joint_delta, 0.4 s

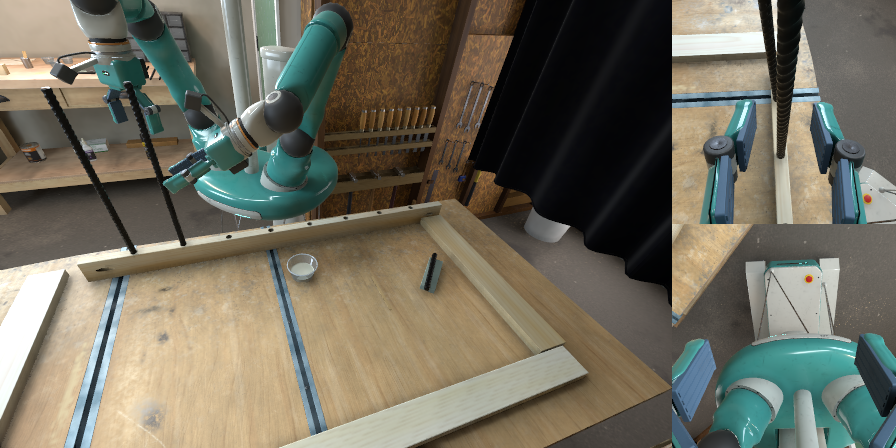R joints -42 35 62 -15 96 42, 438 37 254, 0 0 -100, 0 -100 0, 96. L joints 15 3 112 52 48 77, 505 208 218, 55 -67 -50, -77 -64 0, 40. Torso joints 495. Camera 830 672 514, -72 -30 -62, -43 90 6

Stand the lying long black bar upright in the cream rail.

R500500499500500500500 L600435479460628507500
